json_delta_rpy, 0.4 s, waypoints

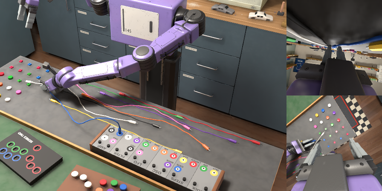R 353 -481 261, 39 -19 -90, -43 -90 0, 94. L 470 -312 20, -12 -81 -57, 99 -15 1, 20. Base. Camera 1394 691 972, -70 -37 -62, -46 89 0

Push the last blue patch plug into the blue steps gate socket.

{"right": {"position": {"x": 0.1, "y": -0.8, "z": -0.2}}, "left": {"position": {"x": 0.3, "y": -0.1, "z": -1.4}, "rotation": {"roll": 0.1, "pitch": -0.1, "yaw": 0.1}, "grip": 0.00}, "base": {"forward": 0.1, "left": 0.0, "turn_left": 0.0}}
